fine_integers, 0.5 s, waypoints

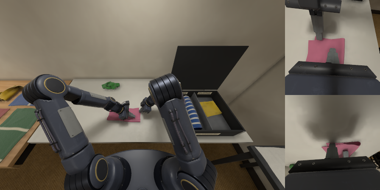R 462 17 17, 0 50 -86, -100 0 0, 0. L 413 72 17, 0 -64 -76, -100 -1 0, 0. Base. Head 0 49. Camera 51 1 686, 66 0 -75, 0 -100 0
46242,1708,1677,-19287,19233,5218,0,41323,7194,1748,18212,-18098,6617,0,0,0,0,13,8508

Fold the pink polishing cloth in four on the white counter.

46224,1677,1415,-19309,19267,5192,0,39821,6884,1692,18208,-18090,6590,27,-2,-15,1,-16,8504
